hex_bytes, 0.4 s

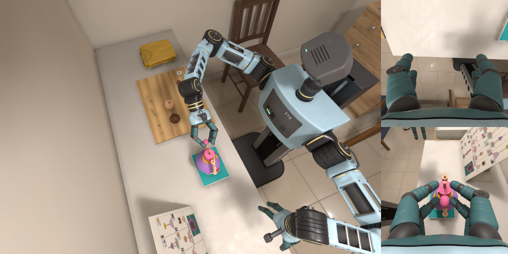R 52 680 284, 29 61 -73, -93 0 -37, 19, tips 19 -17 131, 19 17 131, -19 18 131, -19 -18 131. L 284 735 -8, 0 100 0, -39 0 92, 112, tips 19 66 131, 19 -66 131, -19 -66 131, -19 66 131. Base. Camera 945, -2 89 46, 100 2 0

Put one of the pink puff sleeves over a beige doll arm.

77D7FC87F800800800D488008008008008008008007F38028008008008017FB802800800800000800800800800800800800800800800800800800800800
